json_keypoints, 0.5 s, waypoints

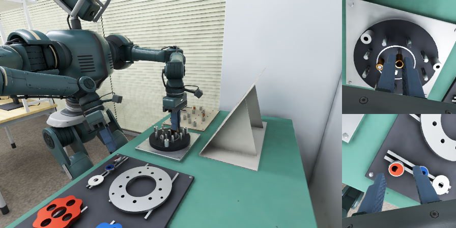R 355 -202 61, 43 -1 -90, 63 -71 31, 42. L 491 -2 74, 0 0 -100, 0 -100 0, 12. Base. Camera 780 -574 363, -44 82 -35, 89 46 -3
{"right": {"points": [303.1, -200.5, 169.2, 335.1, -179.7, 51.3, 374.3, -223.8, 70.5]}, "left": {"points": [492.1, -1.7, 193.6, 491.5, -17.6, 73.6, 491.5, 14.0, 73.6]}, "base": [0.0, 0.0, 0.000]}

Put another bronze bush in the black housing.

{"left": {"points": [492.1, -2.0, 181.1, 491.6, -12.1, 61.2, 491.6, 7.9, 61.1]}, "base": [0.0, -0.1, 0.000]}
